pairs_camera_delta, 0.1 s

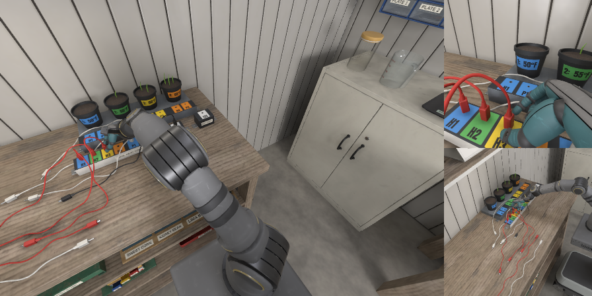R -408 -8 696, -57 75 34, -51 -65 57, 15, tips 12 20 104, 13 58 105, 5 36 62. Base. Head -30 49. Camera 571, 0 -66 -75

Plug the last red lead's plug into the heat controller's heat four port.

position x=+5 y=-13 z=-14 grip=-2 thumb thumb_x=+0 thumb_y=+1 thumb_z=+0 index index_x=+0 index_y=-1 index_z=+0 middle middle_x=+0 middle_y=+0 middle_z=+1 | base forward=+0 left=+0 turn_left=+0.0
